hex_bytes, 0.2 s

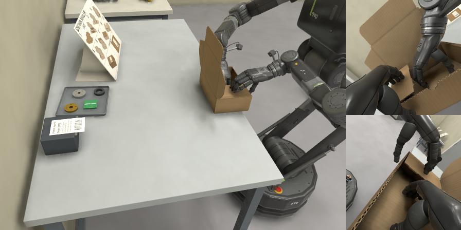R 260 734 1051, -1 100 -1, 21 -1 -98, 77, tips 15 1 125, 21 93 125, 4 93 126, -13 94 121, -28 95 107. L 323 673 968, -40 91 -4, 90 40 19, 78, tips 15 0 124, 21 -93 125, 4 -93 125, -13 -94 121, -27 -94 107. Base. Camera 1551, 3 65 76, 100 -4 0

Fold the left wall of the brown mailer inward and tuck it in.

80080080080080080059E80080080080080080080C8047F68008008008008008007F57D57EC5CA7D588F2FD80080080080080080080080080080080080080180E804800800800
